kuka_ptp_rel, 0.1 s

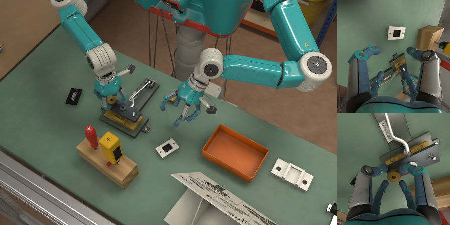R joints 76 20 -60 71 73 -96 47, 511 -46 83, 0 0 -100, 97 26 0, 40, tips 0 -27 123, 26 0 123, 0 27 123, -26 0 123. L joints 55 59 -51 121 -118 72 95, 473 180 115, 42 -30 -86, 85 46 26, 75, tips 0 44 123, 44 0 123, 0 -44 123, -44 0 123. Torso joints 470. Base. Camera 1050 482 1130, -47 -27 -84, -48 88 -2

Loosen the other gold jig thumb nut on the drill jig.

R: PTP_REL {A1 -0.60, A2 -0.55, A3 1.16, A4 -0.06, A5 -1.31, A6 -0.88, A7 12.36}
R: GRIP(39.9)
L: PTP_REL {A1 -2.76, A2 1.17, A3 1.41, A4 0.40, A5 -2.47, A6 -4.16, A7 0.45}
L: GRIP(74.9)
